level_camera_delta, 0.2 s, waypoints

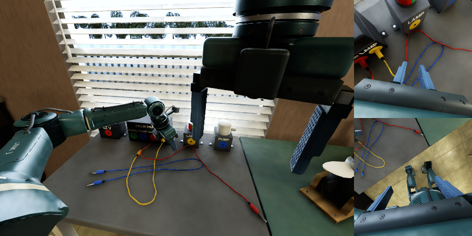R 84 121 155, 0 100 0, 87 0 -50, 110. L -23 405 510, 27 94 19, 56 1 -83, 32. Base. Camera 490, 0 47 88, 100 0 0

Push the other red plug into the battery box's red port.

R500500500 L550501459500535500500 B500500500
